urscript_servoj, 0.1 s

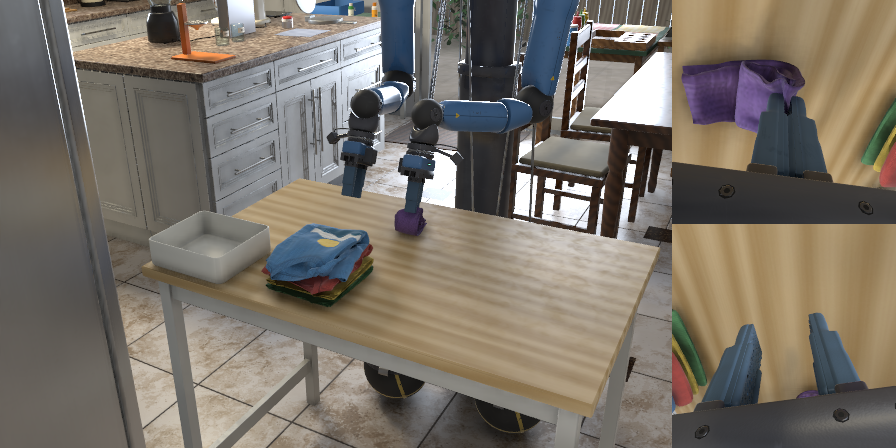R joints -9 -14 114 -3 -76 -81, 440 -174 856, 42 1 -91, -91 0 -42, 40. L joints -37 1 99 -13 -82 -56, 457 -5 849, 38 -1 -93, 93 -3 38, 4. Torso joints 734. Base. Camera 1888 572 1505, -80 -44 -41, -47 88 -3
servoj([-0.1488, -0.2406, 1.9963, -0.0581, -1.3246, -1.4216]) # right
rq_move(147) # right
servoj([-0.6400, 0.0260, 1.7231, -0.2226, -1.4322, -0.9692]) # left
rq_move(245) # left
set_torso([0.734])
set_base([0.000, 0.000, 0.0000])

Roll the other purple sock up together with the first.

servoj([-0.6859, -0.0327, 1.7552, -0.2988, -1.3436, -0.8983]) # left
rq_move(252) # left
set_base([0.000, 0.000, 0.0001])
